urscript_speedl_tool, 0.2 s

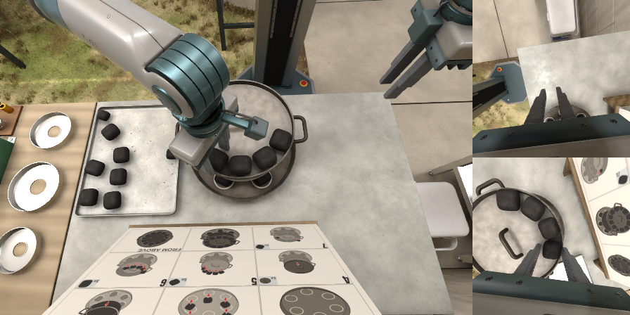R -59 460 169, 0 100 0, -51 0 -86, 55. L 313 400 304, 0 100 0, 2 0 -100, 27. Camera 1426, -3 94 34, 100 3 0

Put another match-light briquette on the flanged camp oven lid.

speedl(in_tool([-0.001, 0.000, -0.013, 0.00, 0.00, 0.00]), a=5) # right
rq_move(145) # right
speedl(in_tool([0.000, 0.000, 0.000, 0.00, 0.00, 0.00]), a=5) # left
rq_move(202) # left
